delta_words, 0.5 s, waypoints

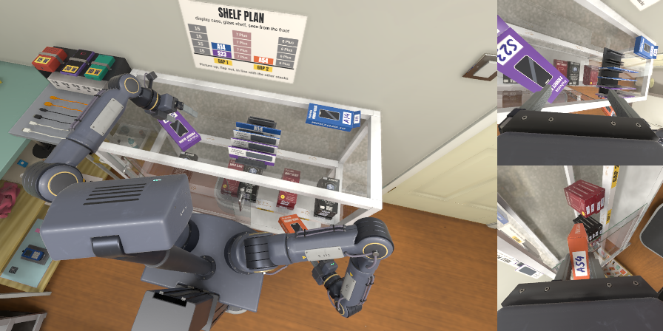R 247 1021 115, -40 40 83, -20 84 -50, 29. L -249 690 547, 52 83 17, 85 -49 -19, 110. Base. Camera 1949, -1 90 45, 100 1 0

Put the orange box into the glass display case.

R right 12 down 189 near 26 tipaway 20 cw 22 tipright 16 close 5 L left 32 down 20 away 27 tipnear 14 ccw 28 tipleft 15
